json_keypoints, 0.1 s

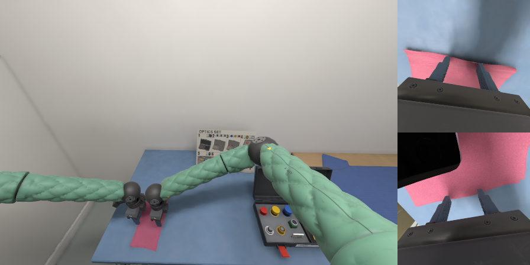R 549 214 30, 0 0 -100, 100 -6 0, 60. L 556 328 31, 0 0 -100, 100 -6 0, 60. Base. Camera 154 10 837, 83 2 -55, 2 -100 0
{"right": {"points": [549.2, 213.2, 150.3, 509.2, 215.9, 30.4, 589.0, 211.2, 30.3]}, "left": {"points": [556.2, 328.0, 150.7, 595.8, 325.3, 30.6, 516.1, 330.0, 30.7]}, "base": [0.0, 0.0, 0.000]}

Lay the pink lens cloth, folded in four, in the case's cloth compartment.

{"right": {"points": [549.0, 214.5, 137.9, 509.1, 217.2, 17.9, 588.9, 212.6, 17.9]}, "left": {"points": [555.2, 327.3, 138.1, 594.9, 324.6, 18.1, 515.2, 329.3, 18.2]}}
